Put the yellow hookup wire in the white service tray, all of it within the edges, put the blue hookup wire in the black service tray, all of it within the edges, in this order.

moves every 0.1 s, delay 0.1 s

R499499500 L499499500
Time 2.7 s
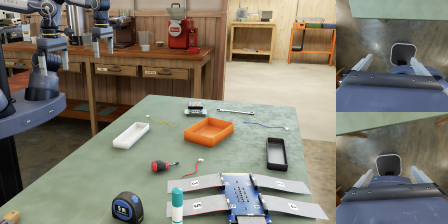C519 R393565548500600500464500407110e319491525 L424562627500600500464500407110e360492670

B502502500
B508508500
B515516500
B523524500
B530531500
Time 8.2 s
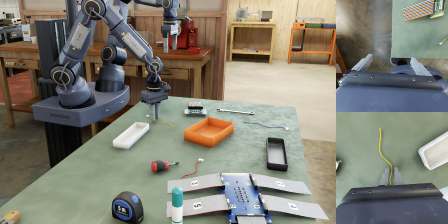C519 R486621567500600501425500434013e434504560 L503562662500600500464500407110e439492706

R498504501
R498504500
R499504500
R499504500
R499499500
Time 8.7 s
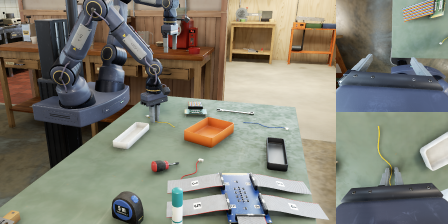C519 R485624568500600500425500434013e435505560 L503562662500600500464500407110e439492706

hold
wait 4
R499500500500500500487
hold
hold
hold
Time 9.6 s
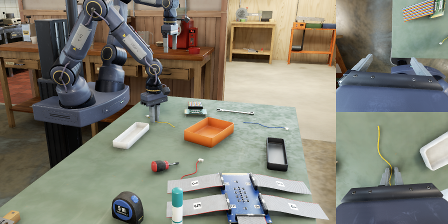C519 R485624568500600500425500434013e435505560 L503562662500600500464500407110e439492706

R500500500
hold
hold
hold
R500494500
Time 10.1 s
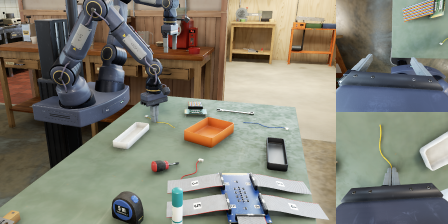C519 R485624568500600501425500434001e435505560 L503562662500600500464500407110e439492706

R500486500
R499476500
R498469499
R497468497
R497470495
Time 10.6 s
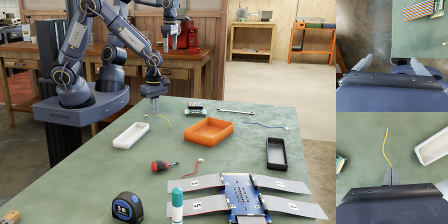C519 R485612567500600500425500434001e427500560 L503562662500600500464500407110e439492706

R496477494
R496486495
R497494497
hold
hold
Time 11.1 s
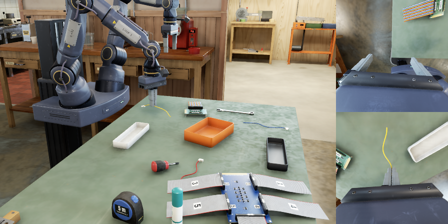C519 R484605565500600501425500434001e422498559 L503562662500600500464500407110e439492706

hold
hold
hold
hold
hold
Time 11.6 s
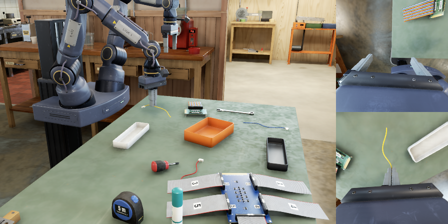C519 R484605565500600501425500434001e422498559 L503562662500600500464500407110e439492706

hold
R497499496500504500500
R495499491500509500500
R491499485500515499500
R487499479500521499500
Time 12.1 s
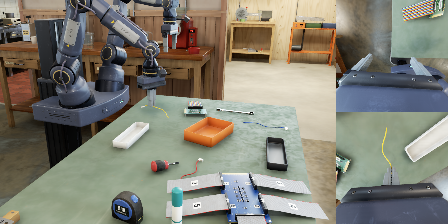C519 R483605562500600501419500441001e422498559 L503562662500600500464500407110e439492706

R485499474500526500500
R483499470500529500500
R482499469499530500500
R481499468499531500500
R482499469500531500500
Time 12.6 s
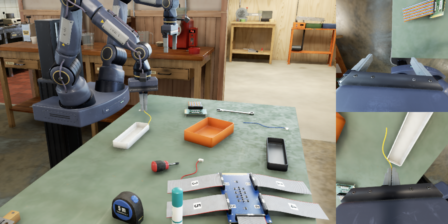C519 R474605546501600500400501493001e414496557 L503562662500600500464500407110e439492706

R483500470500530500500
R485500473500526500500
R487499478500522500500
R490499483500516500500
R493499489500511500500
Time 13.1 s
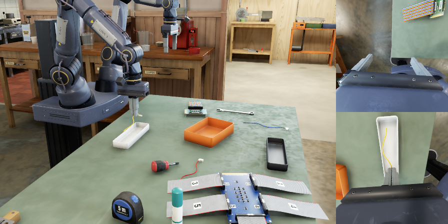C519 R467605533500600500407500536001e411495556 L503562662500600500464500407110e439492706

R496500494499506500500
R497499497499503500500
R498499499500501500500
hold
hold
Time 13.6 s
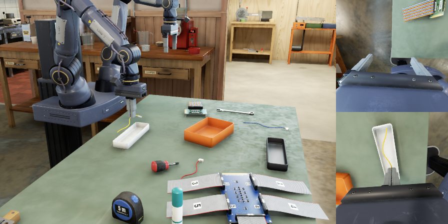C519 R466605531500600500409500542001e411495556 L503562662500600500464500407110e439492706

hold
hold
hold
R500504498
R501508496
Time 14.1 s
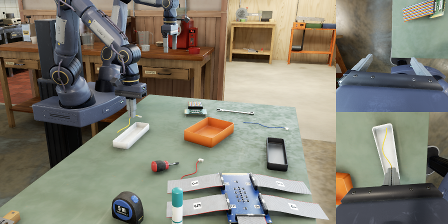C519 R466605531500600500409500542001e411495555 L503562662500600500464500407110e439492706

R501515496
R500519497500499500500
R499522499
R499521500
R498518501
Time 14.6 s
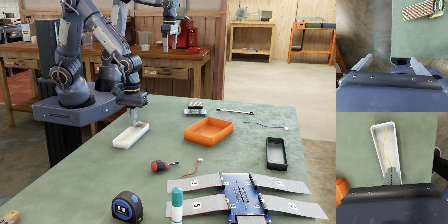C519 R466614529500600500409500541001e417498554 L503562662500600500464500407110e439492706

R497513501
R497511501
R498509501
R499507501
R500504500500500500510
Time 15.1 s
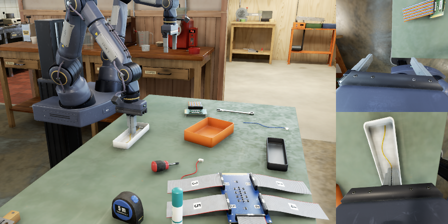C519 R466621530500600500409500541001e422501552 L503562662500600500464500407110e439492706

R500502500500500500509
hold
hold
hold
hold
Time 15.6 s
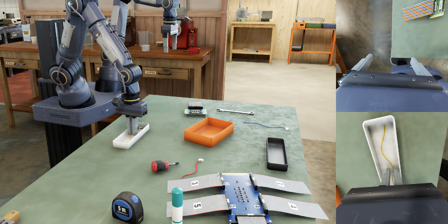C519 R466622530500600500409500541010e423501552 L503562662500600500464500407110e439492706

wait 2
R499492500
R499484500
R498473499499503499500
R494467498500507500520
R483463493500513500500
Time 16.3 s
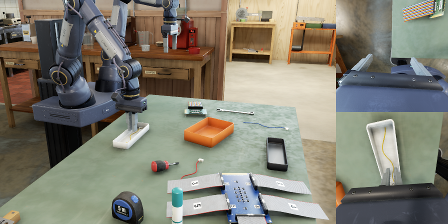C519 R465614529501600499410501544010e416497554 L503562662500600500464500407110e439492706

R471466487500519500500
R460474482500523500500
R455485479500523500500
R452492477500524500500
R452494477500523500500
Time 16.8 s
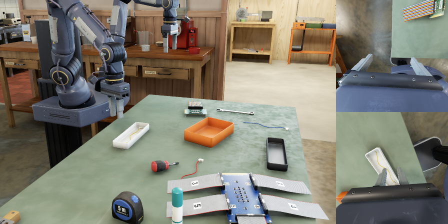C519 R450601522501600499428501570030e399493556 L503562662500600500464500407110e439492706

R452494478500522501500
R452493478500523501500
R451494478500524500500
R452494478500523500500
R452494477500523500500
